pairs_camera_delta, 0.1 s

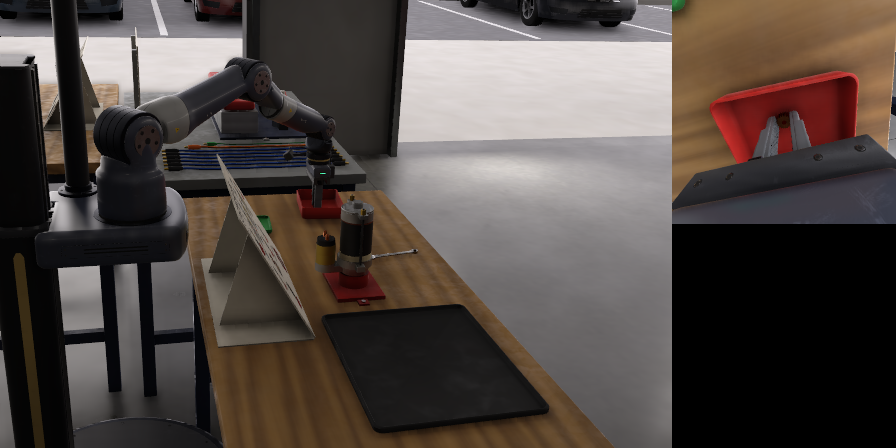R -55 -60 2233, -5 93 36, -23 -36 90, 19. Base. Camera 783, 4 -93 -36

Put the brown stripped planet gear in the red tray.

position x=+0 y=+0 z=+0 rotation rx=-0.1 ry=+0.0 rz=+0.0 grip=+15 | base forward=+0 left=+0 turn_left=+0.0
